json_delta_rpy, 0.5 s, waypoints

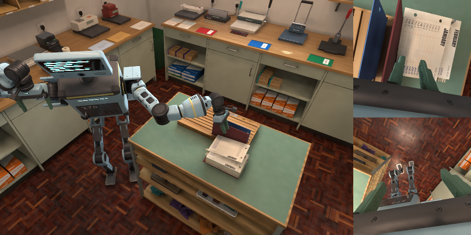R 382 -202 434, 0 0 -100, 0 -100 0, 110. L 433 759 179, 27 31 -91, 75 -66 -1, 28. Base. Camera 1313 334 1166, -72 11 -69, 15 99 0

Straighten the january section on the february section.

{"right": {"position": {"x": 0.0, "y": 0.6, "z": 0.1}}, "left": {"position": {"x": 23.0, "y": -27.0, "z": -83.7}, "rotation": {"roll": -1.8, "pitch": 1.4, "yaw": -0.1}}}
